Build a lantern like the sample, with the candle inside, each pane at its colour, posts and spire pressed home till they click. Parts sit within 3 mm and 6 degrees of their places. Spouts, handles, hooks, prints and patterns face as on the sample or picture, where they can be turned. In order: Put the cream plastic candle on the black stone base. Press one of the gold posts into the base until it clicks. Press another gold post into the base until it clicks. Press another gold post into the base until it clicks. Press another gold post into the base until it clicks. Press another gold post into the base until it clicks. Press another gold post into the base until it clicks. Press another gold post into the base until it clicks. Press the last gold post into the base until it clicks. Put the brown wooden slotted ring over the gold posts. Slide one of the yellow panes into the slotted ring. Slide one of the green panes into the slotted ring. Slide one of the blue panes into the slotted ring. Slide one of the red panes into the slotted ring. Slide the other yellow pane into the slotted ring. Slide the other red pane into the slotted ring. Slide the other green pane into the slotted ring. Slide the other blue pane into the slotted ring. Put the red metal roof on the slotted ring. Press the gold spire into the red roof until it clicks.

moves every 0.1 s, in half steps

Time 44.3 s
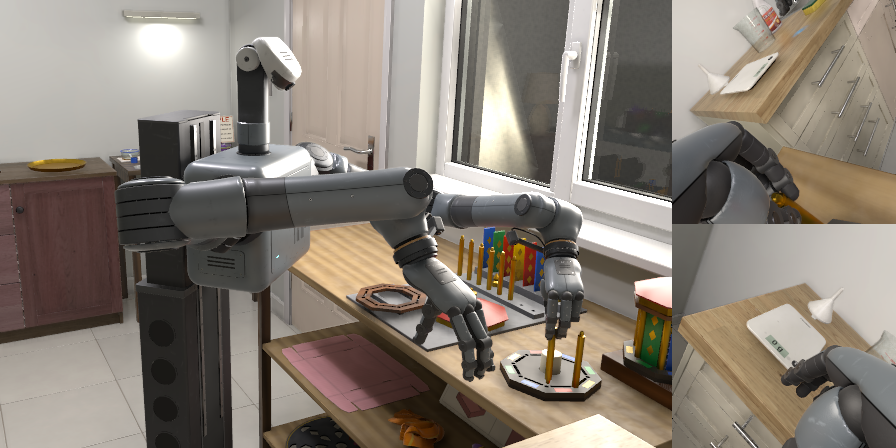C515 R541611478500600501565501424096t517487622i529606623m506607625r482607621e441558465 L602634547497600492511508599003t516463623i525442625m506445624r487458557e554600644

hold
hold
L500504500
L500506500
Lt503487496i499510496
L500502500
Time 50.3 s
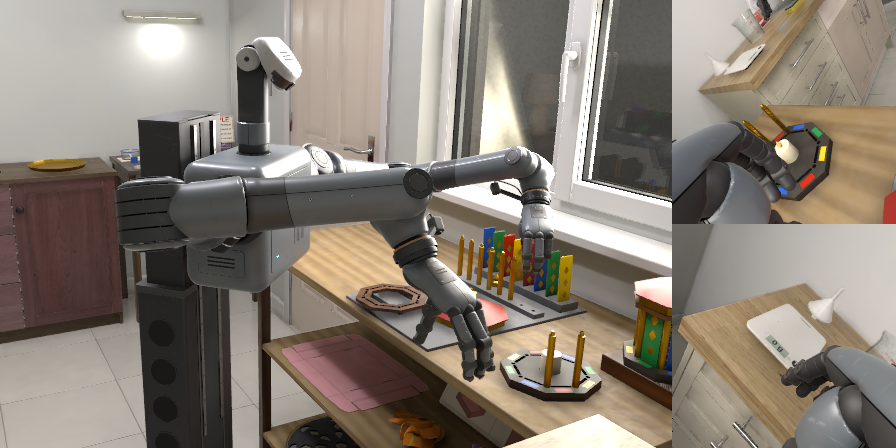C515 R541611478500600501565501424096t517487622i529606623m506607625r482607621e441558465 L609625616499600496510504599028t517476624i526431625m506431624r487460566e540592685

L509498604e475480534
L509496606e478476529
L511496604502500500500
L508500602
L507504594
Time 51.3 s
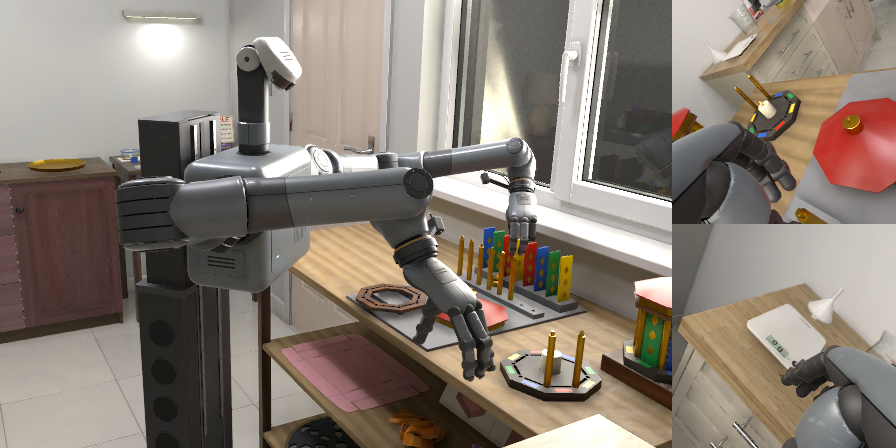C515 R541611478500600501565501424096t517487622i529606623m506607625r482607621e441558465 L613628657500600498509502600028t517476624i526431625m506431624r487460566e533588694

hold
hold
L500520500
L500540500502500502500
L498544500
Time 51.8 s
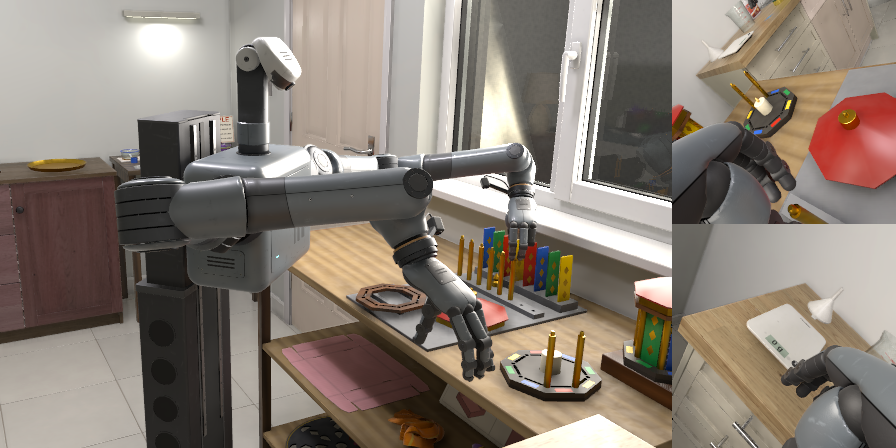C515 R541611478500600501565501424096t517487622i529606623m506607625r482607621e441559465 L613633657499600499510501600028t517476624i526431625m506431624r487460566e533590693

L500536498500500500500t500496500i500503500m500502500
L500522498t500494500i500505500m500504500
Lm500504500
Lt500495500i500505500m500504500
L500500500t500495500i500505500m500504500
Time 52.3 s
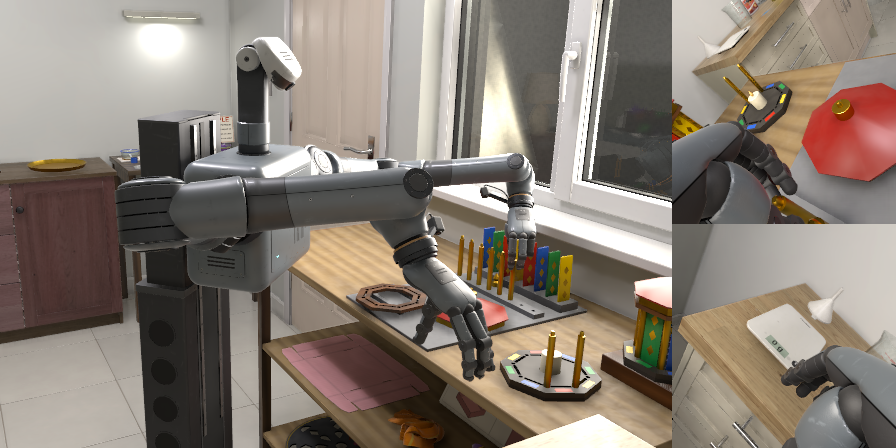C515 R541611478500600501565501424096t517487622i529606623m506607625r482607621e441558465 L613638657499600499510501600017t517470624i525436625m506435624r487460566e533592693

Lt500495500i500505500m500504500
Lt500495500i500505500m500504500
Lt500495500i500505500m500504500
Lt500499500i500502500m500504501
Li500500499m500504500
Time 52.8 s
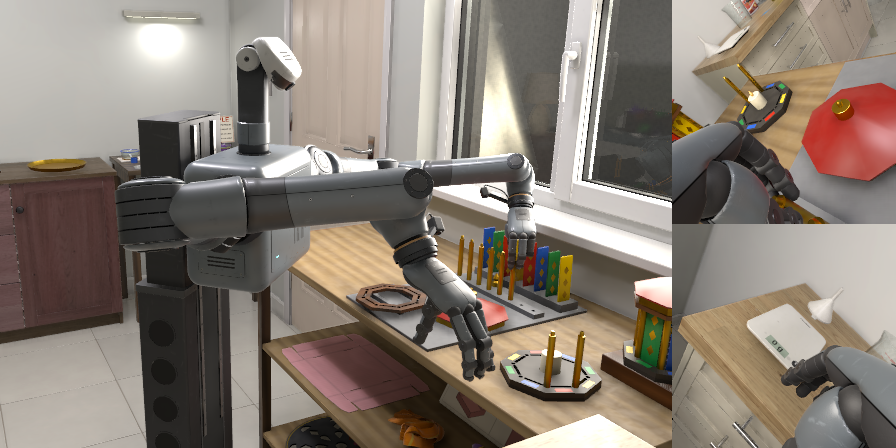C515 R541611478500600501565501424096t517487622i529606623m506607625r482607621e441558465 L613638657499600499510501600007t516465624i525441625m506441625r487460566e533592693

Lm500505500
Lt501493498i500504499m500502499
L498492500t501487496i499507499m500503498r500500498
L498482500t501486495i499508498m500503497r500500497
L500474500t501487496m500504498r500500497
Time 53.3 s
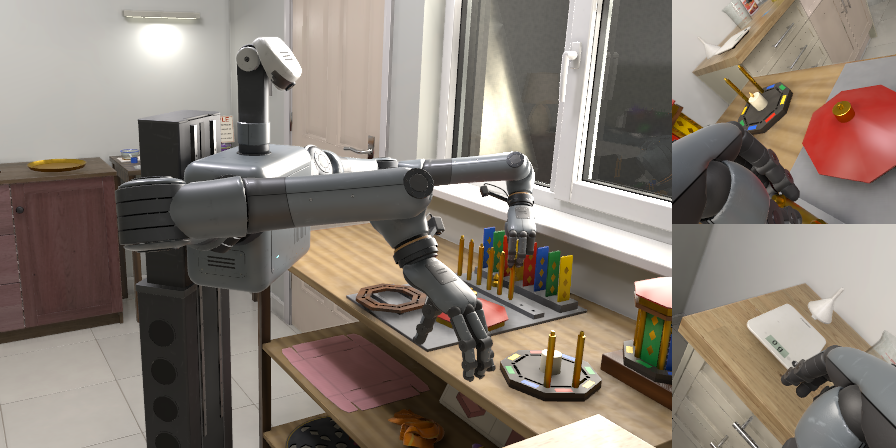C515 R541611478500600501565501424096t517487622i529606623m506607625r482607621e441559465 L613636657499600499510501600004t516463624i524442625m506443624r487460565e532591693

L500472500r500500497
L500482500t502488496i499508497r500500497
Lm500505497r500500497
Lt503487496r500500497
hold
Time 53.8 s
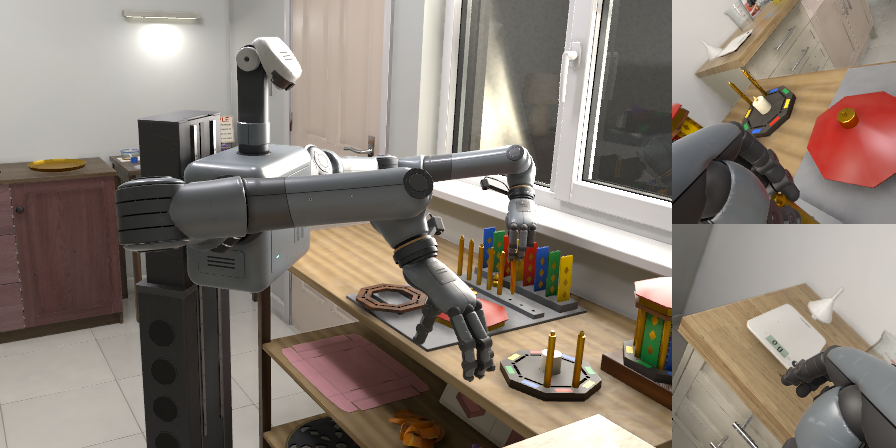C515 R541611478500600501565501424096t517487622i529606623m506607625r482607621e441559465 L613632657499600499510501600003t516463623i524442625m506443624r487460560e533590693

L500498500m500505498r500499498
L499486496t502486496i499509497r500499498e500488502
L502470488500498500500t502486495
L505466463498494500500r500499499
L507474436498492500500t502486495m500506497
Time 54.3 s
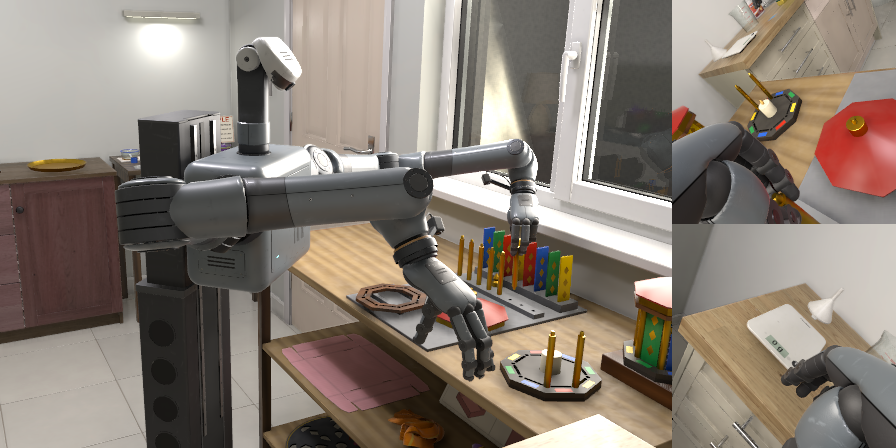C515 R541611478500600501565501424096t517487622i529606623m506607625r482607621e441559465 L613627653499600498508502600003t516462623i524442625m506443624r487459557e533588693

L512486413498490500500
L514496399498488502500t502485495i499510496r500499499
L513500395498488500500
L513502395498488500500i499511496
L513500395498488500500e525508466
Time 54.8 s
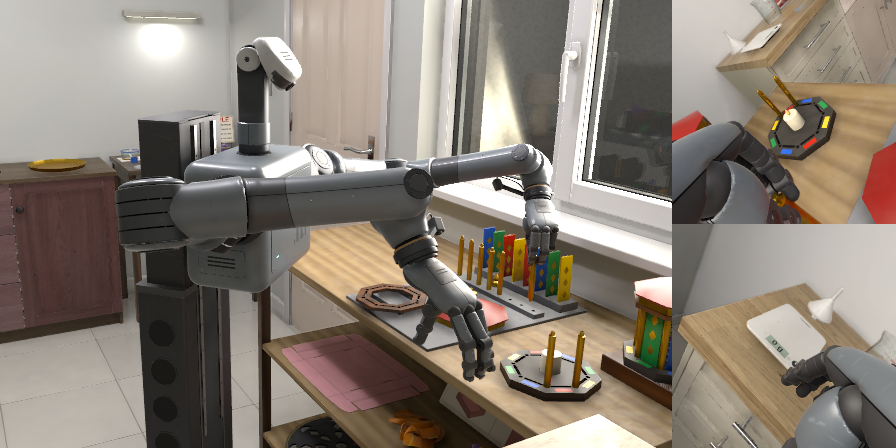C515 R541611478500600501565501424096t517487622i529606623m506607625r482607621e441559465 L617626627498600497497503600003t516462623i524442625m506444624r486457556e540591686

L513500395498488500500
L513500395498488500500
L513502395496488501500
L513502395496488501500
L514502397498488500500
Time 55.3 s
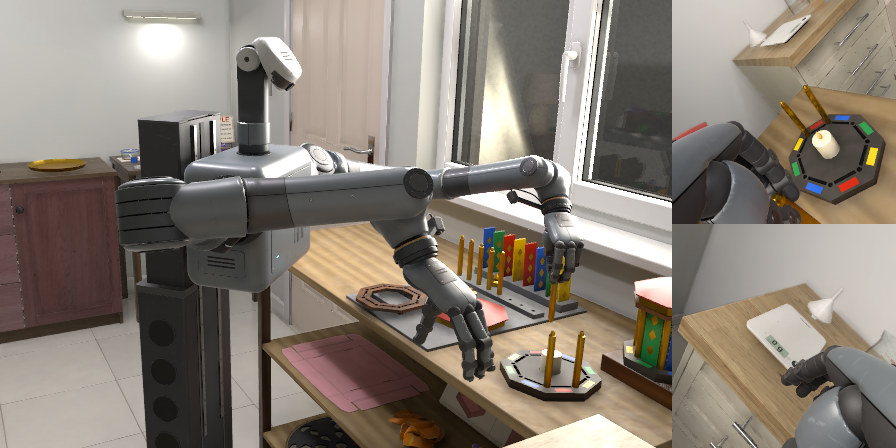C515 R541611478500600501565501424096t517487622i529606623m506607625r482607621e441559465 L620626598497600495486504599003t516462623i524442625m506444624r486457556e548594672

L513500395498486498500
L513500395498486498500
L513500395498488500500
L514502397498488500500e522492428
L513510407498490498500t503484494e517492433
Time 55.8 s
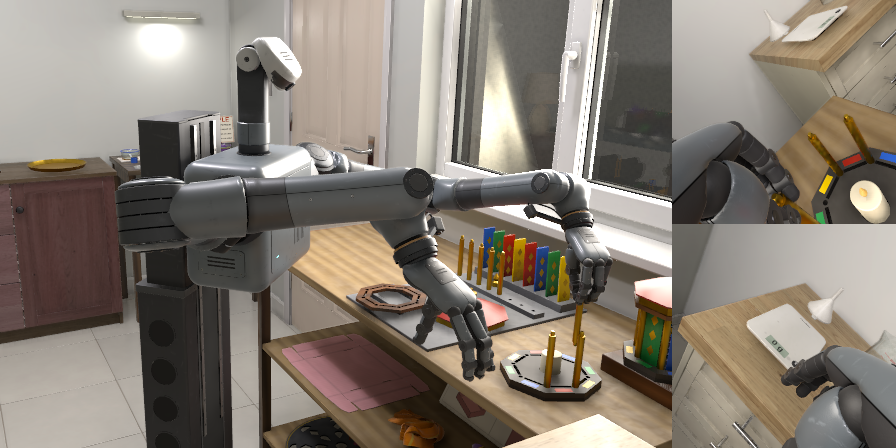C515 R541611478500600501565501424096t517487622i529606623m506607625r482607621e441559465 L623627569496600494474505597003t516462623i524442625m506444624r486457556e555594654

L511518420498490498500
L509526446498492500500
L505532475500494500500
L503524493
L500512502
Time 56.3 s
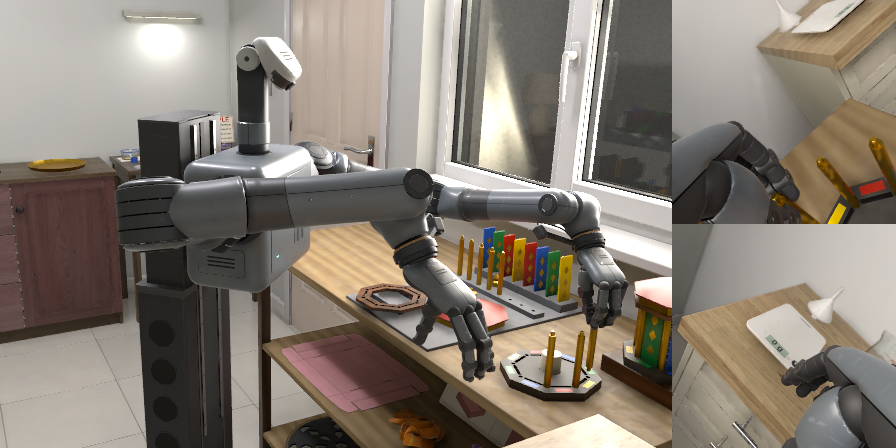C515 R541612478500600501565501424096t517487622i529606623m506607625r482607621e441558465 L625633556497600493468505595003t516462623i524442625m506443624r486457556e556595643

hold
hold
L500506498498502498500
L500514498
L498520500
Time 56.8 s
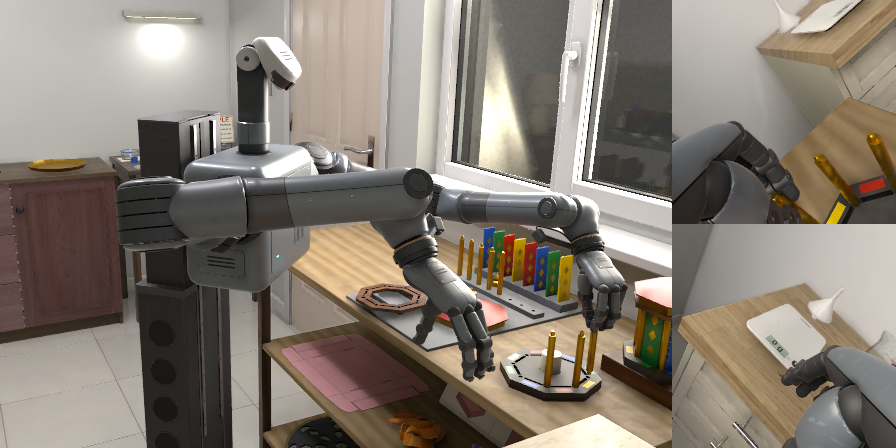C515 R541611478500600501565501424096t517487622i529606623m506607625r482607621e441558465 L625635556497600492469507595003t516462623i524442625m506443624r486457556e555596643

L498520502
L500514500
L500504500
hold
hold
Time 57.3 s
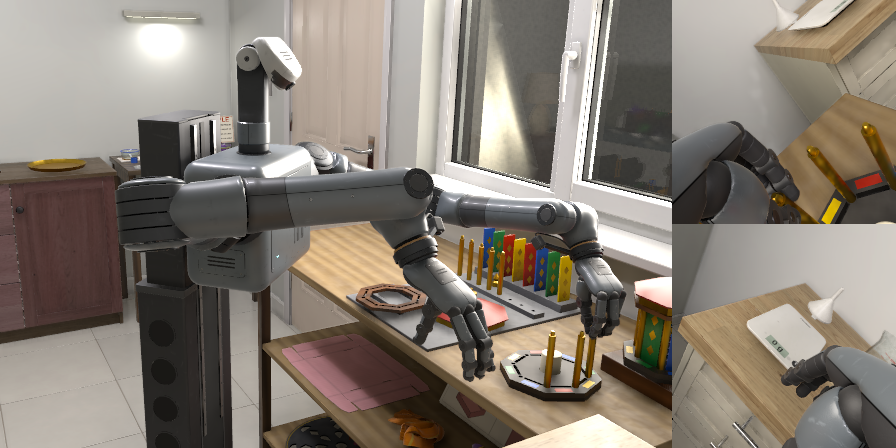C515 R541611478500600501565501424096t517487622i529606623m506607625r482607621e441558465 L625638556497600492469507595003t516462623i524442625m506443624r486457556e555597644

L500508500t504482493i499513495m500508496
L500518500t505472488i499517493m500512494r500500501
L500524500t505471487i499518493m500513494
L500530502i498518492
L501532504m500513493
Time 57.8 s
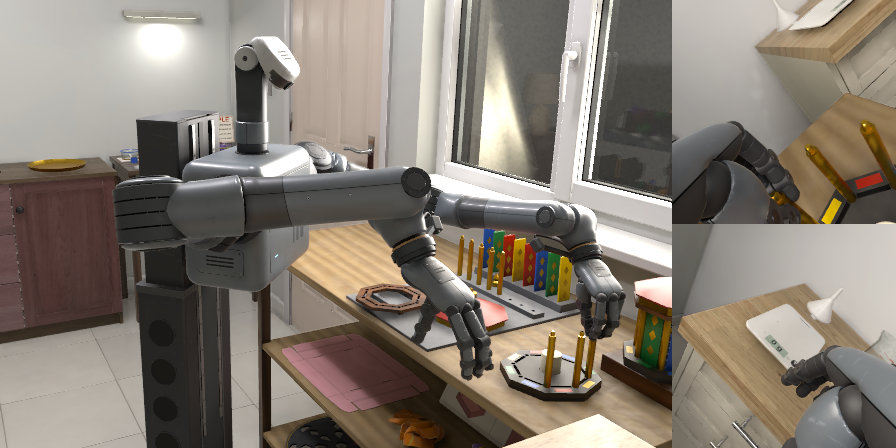C515 R541611478500600501565500424096t517487622i529606623m506607625r482607621e441558465 L625639556499600491469508595002t516461623i524443625m506444624r486457557e555598643

Lt505471486i499517493r500500499
hold
hold
L500510502
L500492502
L502490500
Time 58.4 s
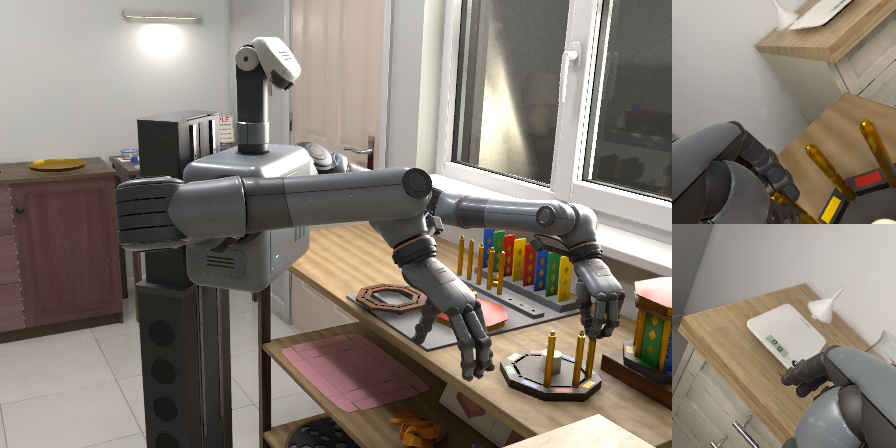C515 R541612478500600501565501424096t517487622i529606623m506607625r482607621e441558465 L625638557498600492469507595002t516461623i524442625m506443624r486457556e555598644

hold
hold
hold
hold
L498494498t503478491i499513495m500511495
L498498500t501492498i500504499m500504499
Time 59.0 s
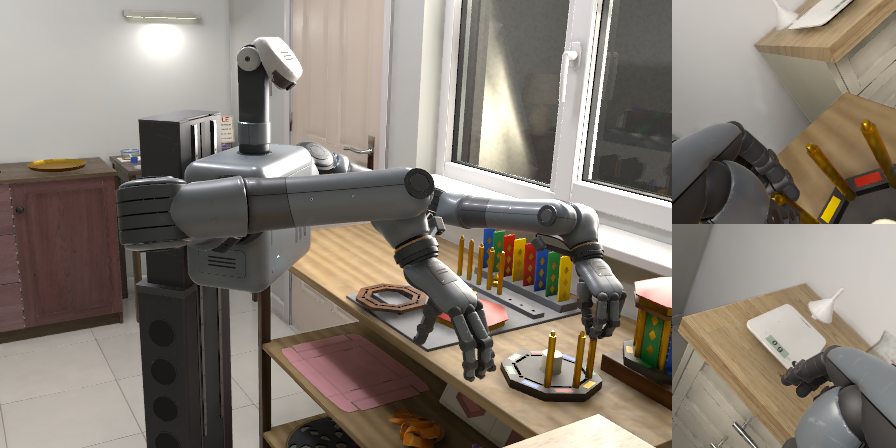C515 R542611478500600501565501424096t517487622i529606623m506607625r482607621e441558465 L625638556497600492469507595002t516461623i524442625m506443624r486457556e555598643

Lt500501500i500499500m500499500
Li500499500m500498500
Lt500501499i500499499m500498499
Lt500502499i500498499m500498499
Lt500506500i500495500m500494500r500501502
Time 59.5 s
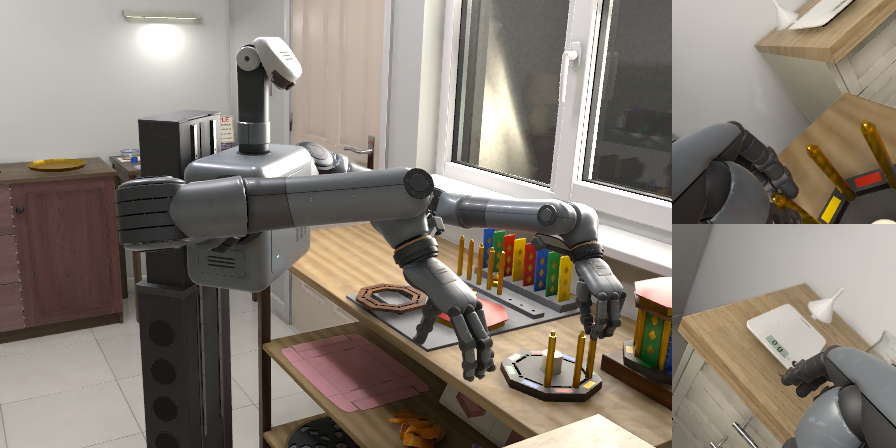C515 R541611478500600501565501424096t517487622i529606623m506607625r482607621e441558465 L625638556498600492469507595009t516465623i525439625m506440624r486457556e555598643

Lt501512500i501489499m500487500r500501505
Lt501510501i501492500r500502507
Li500496500m500496500r500502506
L500498500r500501505
L500482500i500501500
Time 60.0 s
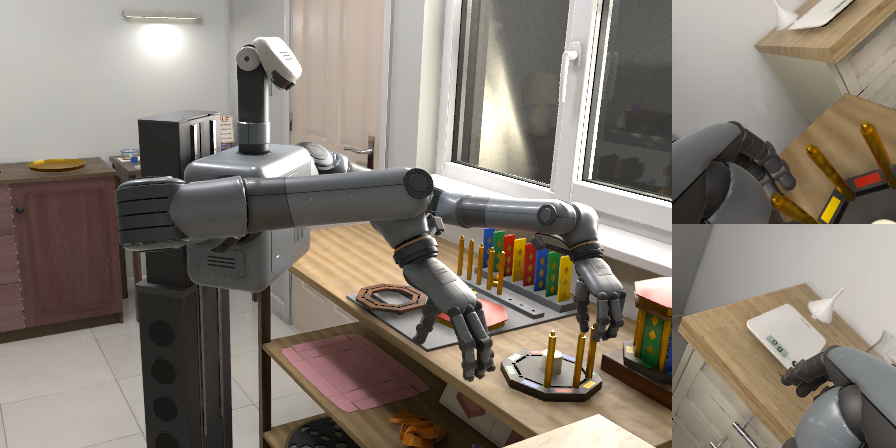C515 R541611478500600501565501424096t517487622i529606623m506607625r482607621e441558465 L625637556497600492469507595029t517476624i526430625m506430624r487460565e555598643

L500464500r500500502
L499456504
L496456513500502500500r500500501
L493464535500504500500
L491474562502508500500e495490553
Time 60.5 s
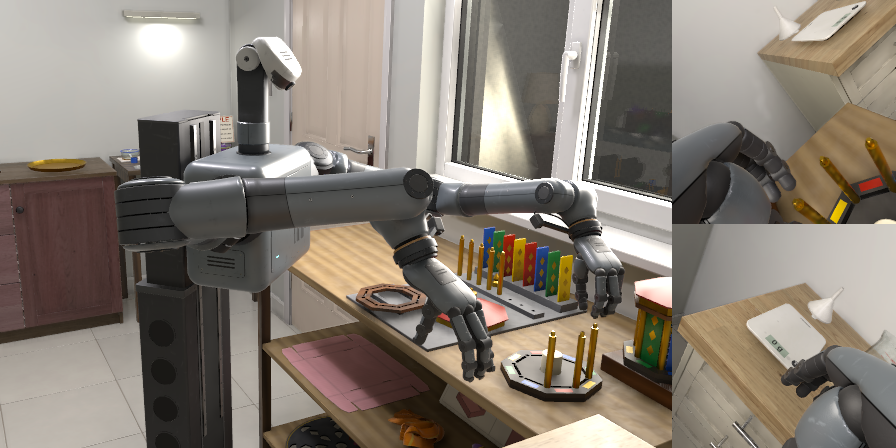C515 R541612478500600501565501424096t517487622i529606623m506607625r482607621e441558465 L624627562498600492471507596029t517476624i526431625m506431624r487460567e556594647

L486486585502510500500e488496570
L484494599502510500500e481502577
L482498604500510500500e478502576
L482500604502512500500
L482498604502512500500
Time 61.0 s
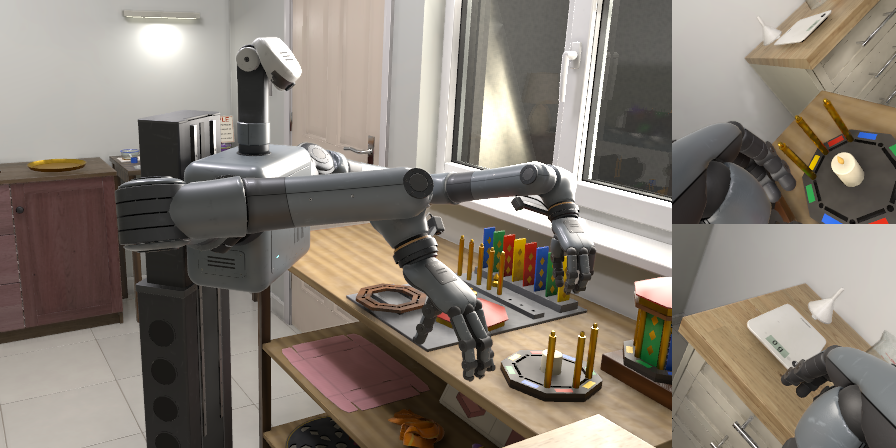C515 R541611478500600501565501424096t517487622i529606623m506607625r482607621e441559465 L620625589499600494481506598029t517476624i526431625m506431624r487460567e550594667

L482498604502512502500
L482498604502512502500
L482498604502512500500
L484500603502510500500
L484500603502510502500
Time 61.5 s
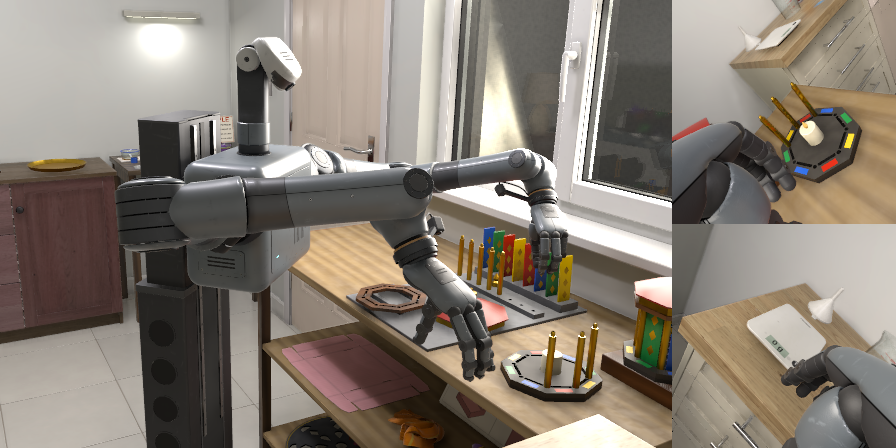C515 R541611478500600501565501424096t517487622i529606623m506607625r482607621e441559465 L616625617499600495491504599029t517476624i526431625m506431624r487460567e541593683

L482498604502512502500e468480543
L482498604502512500500
L483498605502510500500
L482498604502510500500
L484498601502512500500
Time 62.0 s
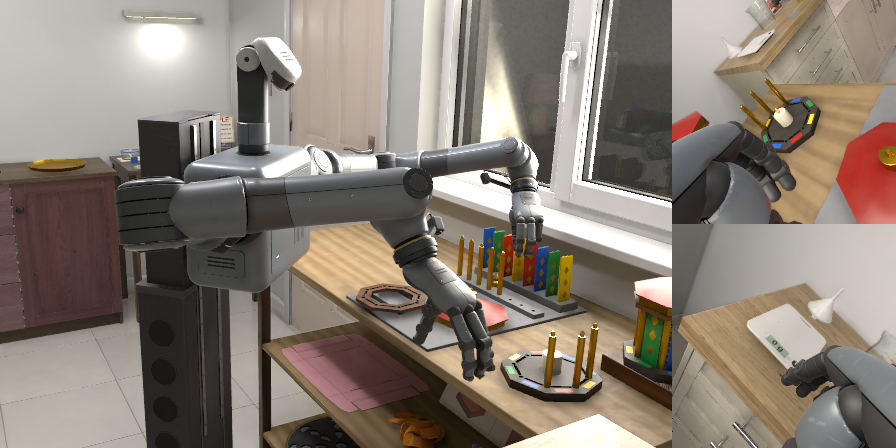C515 R541611478500600501565501424096t517487622i529606623m506607625r482607621e441559465 L611624645499600497502504600029t517476624i526431625m506431624r487460567e532588694

L484500601504512499500
L485504593504510501500
L487508579502508502500
L491518552502506500500e493494507
L496524527e495496505
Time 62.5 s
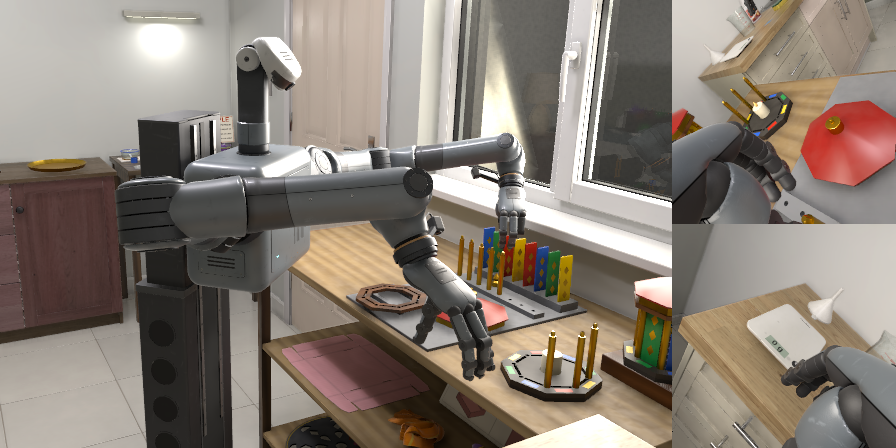C515 R541611478500600501565501424096t517487622i529606623m506607625r482607621e441558465 L608627665500600498509502600028t517476624i526431625m506431624r487460567e528585698

L497516508
hold
L500500498
hold
L500504500
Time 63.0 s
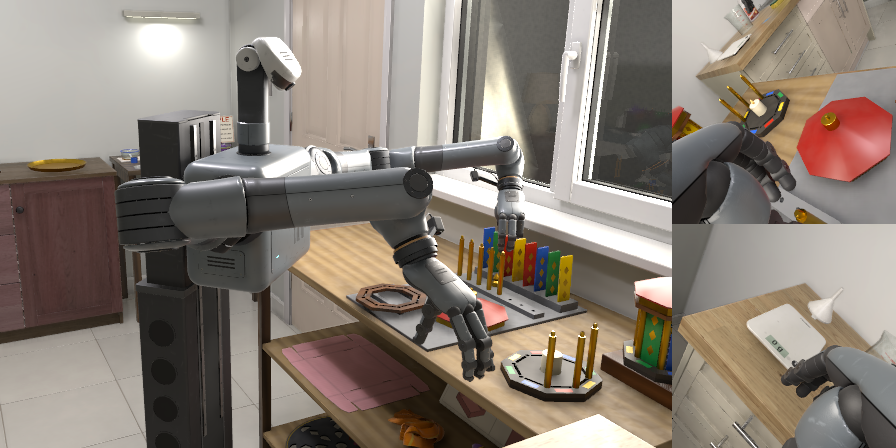C515 R541611478500600501565501424096t517487622i529606623m506607625r482607621e441559465 L608628666500600499509501600028t517476624i526431625m506431624r487460567e527585699

L500520500500502500500
L500538502
L500542502
L500536500t500496500i500503500m500502500
L500522500t500494500i500505500m500504500
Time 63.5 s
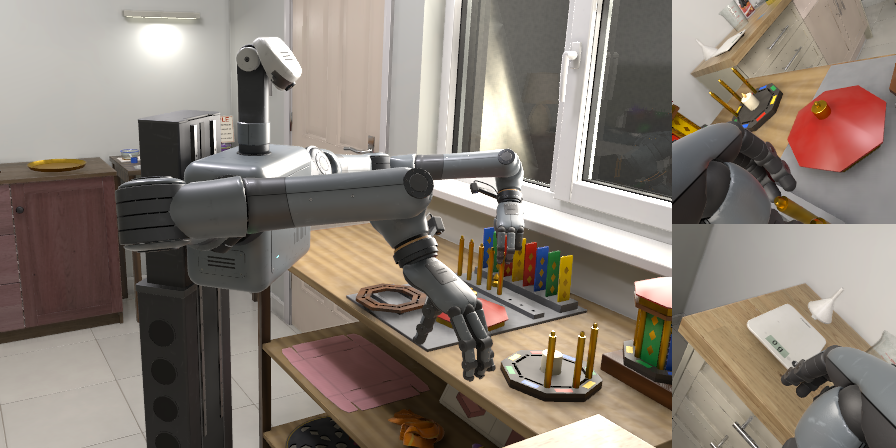C515 R541611478500600501565501424096t517487622i529606623m506607625r482607621e441559465 L608637666499600499510502599025t517474624i525432625m506432624r487460567e527589698

L500508500i500505500m500504500
Lt500495500i500505500m500504500
L500500498t500495500i500505500m500504500
Lt500495500i500505500m500504500
Lt500495500i500505500m500504500
